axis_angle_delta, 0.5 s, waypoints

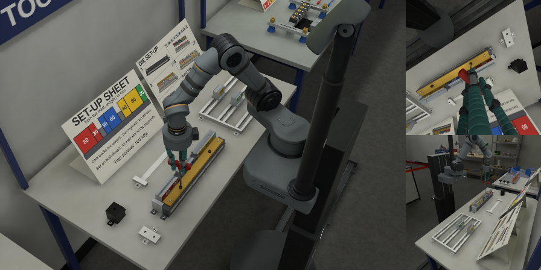R 378 229 1052, 0 0 -100, -22 98 0, 27. Base. Camera -223 1033 2295, 36 -58 -73, -85 -53 0

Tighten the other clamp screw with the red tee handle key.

position: 0.2 0.0 -0.7; rotation: -0.12 -0.09 -0.99 0.2; gripper: 1.7
base: 0.0 -0.1 0.0
